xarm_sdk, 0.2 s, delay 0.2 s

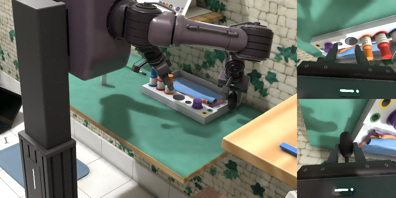R 584 -229 94, 39 16 -91, -37 93 0, 34. L 442 -15 114, 42 -20 -88, 43 91 0, 43. Base. Camera -694 -990 852, 64 61 -48, 71 -71 5
right.set_servo_cartesian([584.4, -229.4, 94.2, 180.0, 25.1, -158.4])
right.set_gripper_position(262)
left.set_servo_cartesian([442.2, -14.5, 113.8, 179.9, 27.9, 154.8])
left.set_gripper_position(335)
base.move(0.0, 0.0, 0.0)

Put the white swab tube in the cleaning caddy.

right.set_servo_cartesian([580.4, -198.6, 98.5, 179.9, 25.0, -156.5])
right.set_gripper_position(236)
left.set_servo_cartesian([423.2, 70.8, 118.6, 179.9, 27.8, 160.9])
